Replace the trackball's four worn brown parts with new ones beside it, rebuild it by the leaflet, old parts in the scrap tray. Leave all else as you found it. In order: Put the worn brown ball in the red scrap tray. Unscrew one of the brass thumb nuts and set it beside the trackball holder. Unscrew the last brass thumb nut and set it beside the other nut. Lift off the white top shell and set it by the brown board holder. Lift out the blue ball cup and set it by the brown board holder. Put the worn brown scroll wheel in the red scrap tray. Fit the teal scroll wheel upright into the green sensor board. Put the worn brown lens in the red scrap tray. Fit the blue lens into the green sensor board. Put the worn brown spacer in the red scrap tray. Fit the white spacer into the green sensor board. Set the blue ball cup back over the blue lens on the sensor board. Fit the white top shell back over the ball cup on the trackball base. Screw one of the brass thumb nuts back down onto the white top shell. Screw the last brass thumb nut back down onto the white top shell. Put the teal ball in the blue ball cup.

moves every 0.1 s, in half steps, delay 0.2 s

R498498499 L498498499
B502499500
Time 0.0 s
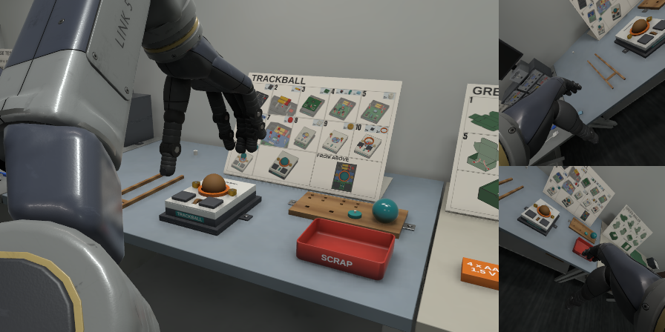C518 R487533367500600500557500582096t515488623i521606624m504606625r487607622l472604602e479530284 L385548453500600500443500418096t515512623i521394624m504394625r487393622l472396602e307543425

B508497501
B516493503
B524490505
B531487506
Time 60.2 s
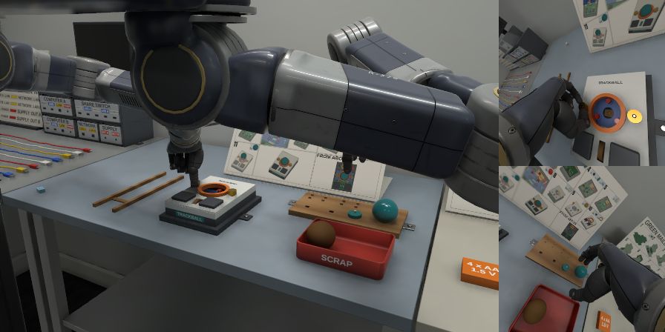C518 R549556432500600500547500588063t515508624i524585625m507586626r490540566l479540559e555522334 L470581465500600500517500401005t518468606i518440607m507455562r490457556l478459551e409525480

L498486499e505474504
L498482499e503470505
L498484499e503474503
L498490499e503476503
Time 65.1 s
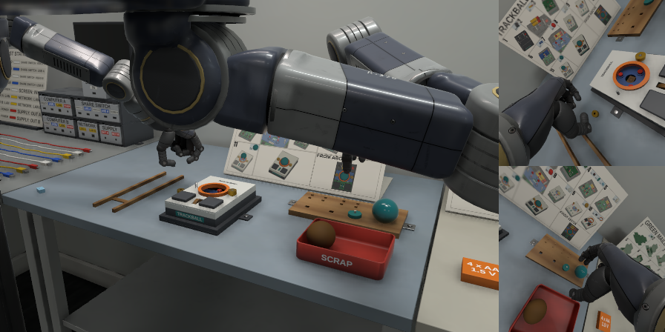C518 R549556432500600500547500588063t515508624i524585625m507586626r490540566l479540559e555522334 L461572480500600500415500447015t517475607i517432608m506457574r490460566l478460559e364493476

L534496471500536500500
L533500472500536500500
L532498470500536500500
L532498470500536500500
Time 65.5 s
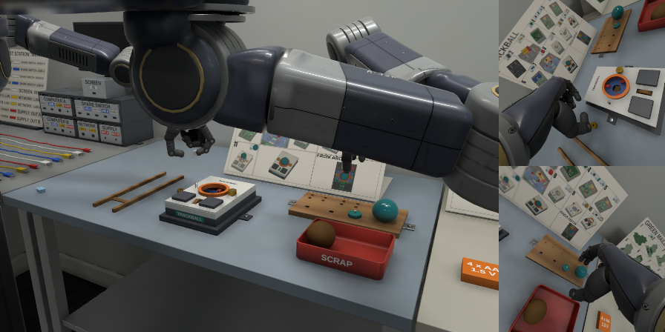C518 R549556432500600500547500588063t515508624i524585625m507586626r490540566l479540559e555522334 L468569474500600500404500471015t517474607i517432608m506457574r490460566l479461560e369495478

L531500472500536500500
L531500472499536498500e530522511
L531498472501536498500
L531498472500536500500
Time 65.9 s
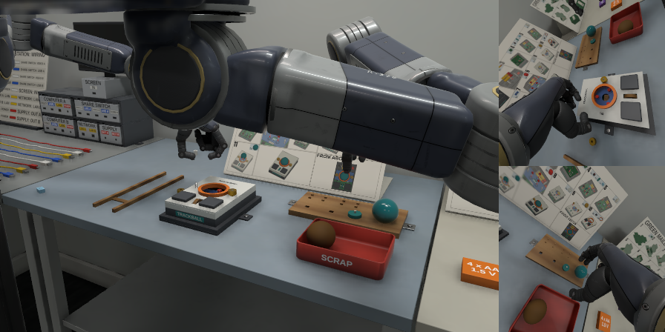C518 R549556432500600500547500588063t515508624i524585625m507586626r490540566l479540559e555522334 L475569468500600500400500498015t517474607i517432608m506457574r490460566l479461560e375498481

L534498471500536500500
L534500471500536500500
L531500472501536498500e544528507
L531498472501536498500
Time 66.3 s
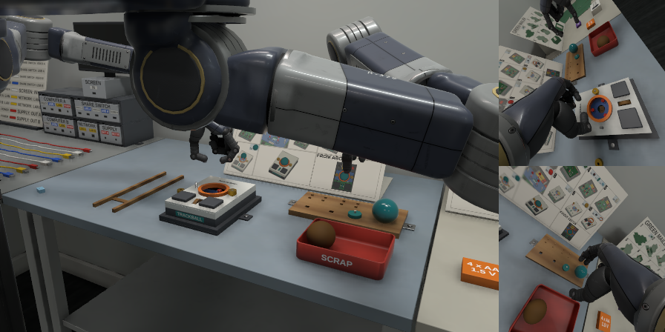C518 R549556432500600500547500588063t515508624i524585625m507586626r490540566l479540559e555522334 L482569463500600500402500522015t517474607i517432608m506457574r490460566l479461560e381503483

L531500474500534500500
L526512476500528500500
L518522482500522500500
L509526490500512500500
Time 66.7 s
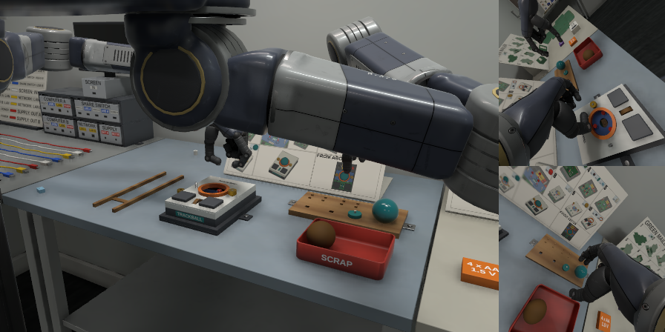C518 R549556432500600500547500588063t515508624i524585625m507586626r490540566l479540559e555522334 L489569457500600500412500547015t517474607i517432608m506457574r490460566l479461560e391509484

L501522496
L499514498
L498506499501500498500
hold
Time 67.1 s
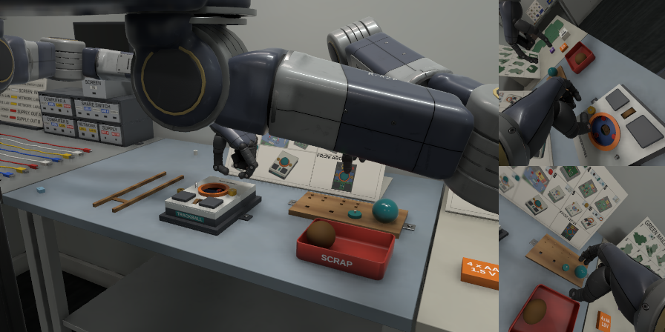C518 R549556432500600500547500588063t515508624i524585625m507586626r490540566l479540559e555522334 L492574454500600500417500556015t517474607i517432608m506457574r490460566l479461560e396515483

hold
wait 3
L496500499500504500500
L496500499500510500500e506498500
L499502498500514500500e511502499
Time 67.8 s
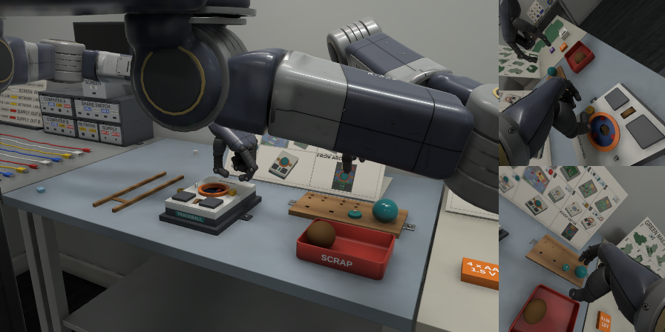C518 R549556432500600500547500588063t515508624i524585625m507586626r490540566l479540559e555522334 L492575454501600500417501556015t517474607i517432608m506457574r490460566l479461560e396516483

L497504497500518500500
L497504497500518500500
L496502499500520500500
L496502499500520500500
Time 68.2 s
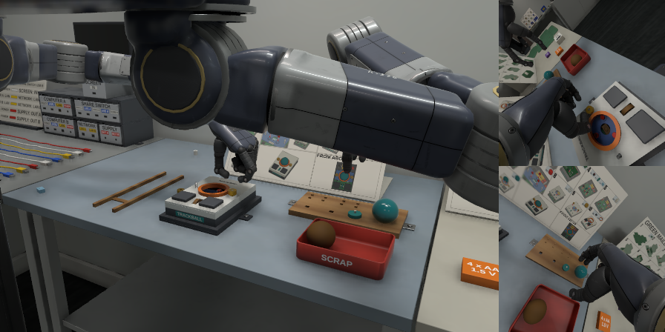C518 R549556432500600500547500588063t515508624i524585625m507586626r490540566l479540559e555522334 L492575454500600500423501564015t517474607i517432608m506457574r490460566l479461560e398516483

L497504497500520500500
L496504499502520501500
L498504499502518501500
L499506498500516500500
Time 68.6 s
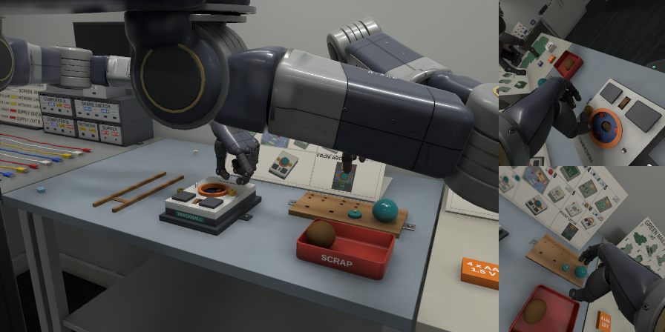C518 R549556432500600500547500588063t515508624i524585625m507586626r490540566l479540559e555522334 L492576454500600500433500575015t517474607i517432608m506457574r490460566l479461560e400519483

L499512498500514500500
L496518499500510500500
L496520499500506500500t500498500i500502500e509504498
L496514499500520500500t500498499i500503499l500500499
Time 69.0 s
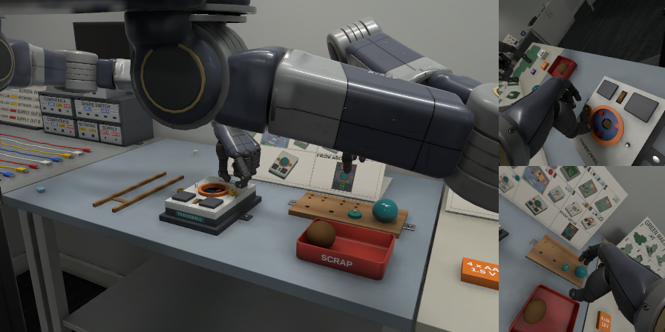C518 R549556432500600500547500588063t515508624i524585625m507586626r490540566l479540559e555522334 L492578454500600500443500582015t517474607i517432608m506457574r490460566l479461560e404521482

L498504499500540500500t500498500i500502500l500499500
L499500498500564500500t500498499i500503499
L499502496500582500500t500499500i500501500e584494477
L499502496500590500500t500498499i500503499m500500499l500500499
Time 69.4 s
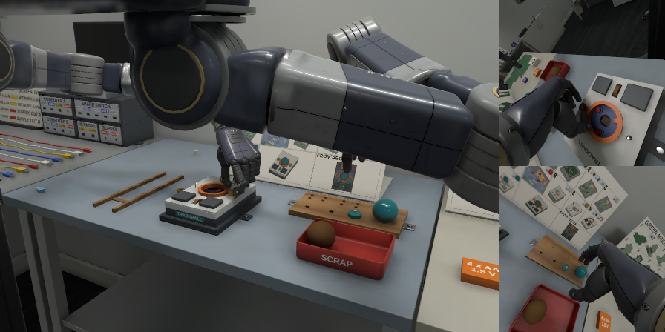C518 R549556432500600500547500588063t515508624i524585625m507586626r490540566l479540559e555522334 L492581454500600500458500591012t517472606i517434607m506457574r490460566l479461559e408523481

L497500497500592500500t500501500i500499500m500499500l500501500
L497500495500592500500e592484457
L497500497502590501500t500497501i500503501m500500501
L496500499502574501500
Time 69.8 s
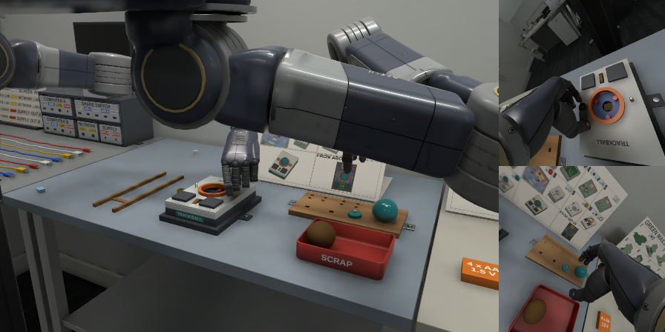C518 R549556432500600500547500588063t515508624i524585625m507586626r490540566l479540559e555522334 L492582453500600499522501598009t517471606i518436607m506457573r490460566l479461559e426522475

L496500499500552500500i500505500
L496500499500528500500t501502500i501505500
L496500499t500500499i500502499
Lt501497498i501503498m500500498r500499498l500499498
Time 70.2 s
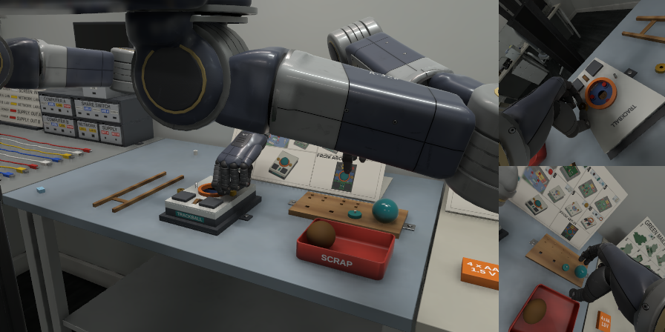C518 R549556432500600500547500588063t515508624i524585625m507586626r490540566l479540559e555522334 L492582453500600499569501572006t517469607i518438608m506457574r490460566l479461560e439519467

Lt500496498m500500497r500500497
Lt500496499i500503499m500500497l501500497
Li500504499m500500497r500500497l501500498
L496500499501496498500t500496499m500500497l500499498
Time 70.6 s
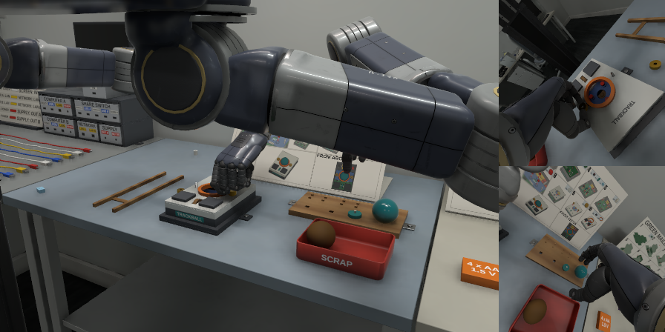C518 R549556432500600500547500588063t515508624i524585625m507586626r490540566l479540559e555522334 L492582453499600500572501569005t518468606i518440607m506457573r490460564l478461558e440519466

L498500499501476498500i501505498m500500497l500499498e486500511
L498500499500452500500r500499498
L498500501500424500500e443514535
L498500501500400500500m500499499l500500499e419518547
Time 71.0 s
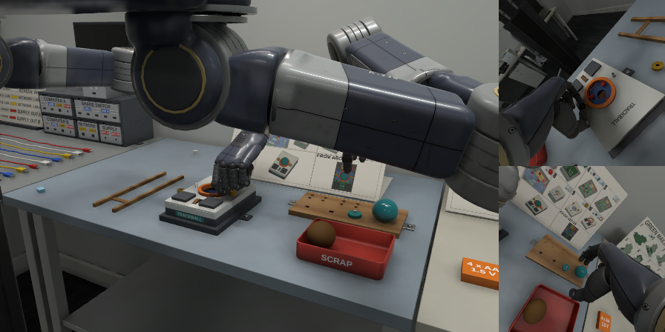C518 R549556432500600500547500588063t515508624i524585625m507586626r490540566l479540559e555521334 L492582453500600500563500578005t517468606i518440608m506457568r490460561l479460555e437519469

L498500501500390500500t501495498m500499498r499499499
L497500503500388500500i501506497l500500499e392514541
L497500503500388500500t501494497i501507497r500499498l500499499
L495500503501390498500e397500523
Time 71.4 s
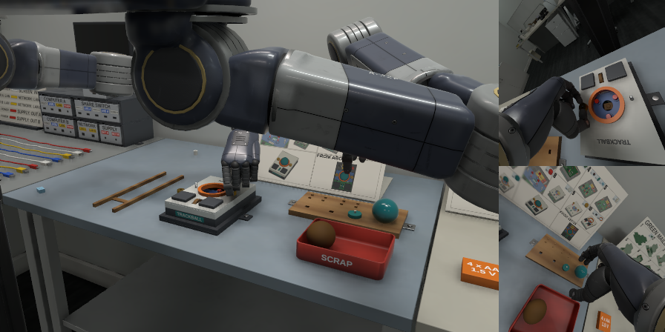C518 R549556432500600500547500588063t515508624i524585625m507586626r490540566l479540559e555522334 L492582453499600500505500600005t517468606i518440608m506456567r490459560l478460554e422522477

L496500501501400498500t501493497i501508496m500500498r500499498l500499498e409484517
L496500501501410498500e438454513
L496502501501418498500t502492496i502509495r500499498
L496502501500430500500e484432506
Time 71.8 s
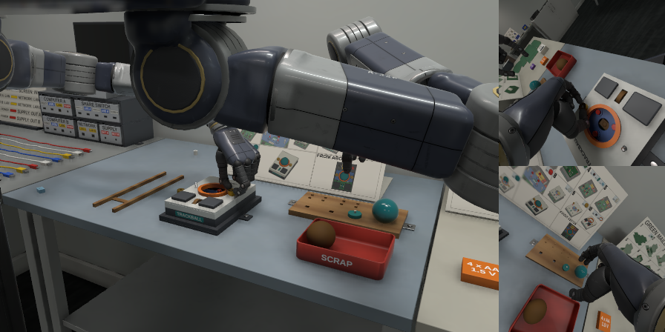C518 R549556432500600500547500588063t515508624i524585625m507586626r490540566l479540559e555522334 L492582454499600500432499573005t517468606i518440608m506456566r490458558l478459553e401521482

L496502501500440500500t501492496m500499499l500500499
L494502498500444500500e504454499
L495502496500442500500e500506500
Re501502504 L495502496500438500500e496556501
